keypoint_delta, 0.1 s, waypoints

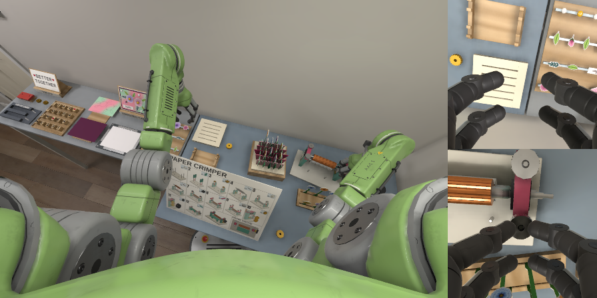R 518 728 271, 8 100 2, 93 -7 -36, 10, tips 19 -13 146, 18 13 146, -18 13 146, -18 -13 147. L -159 590 461, 0 100 0, -99 0 15, 34, tips 19 25 147, 18 -25 147, -18 -24 146, -18 25 147. Base. Head 0 62. Camera 855, 0 88 47, 100 0 0

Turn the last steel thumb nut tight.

R490505506509500517493501482t500500500i500500500m500500500r500500500 L500500501506501498497500500t500500500i500500500m500500500r500499500 B500500500 E501499
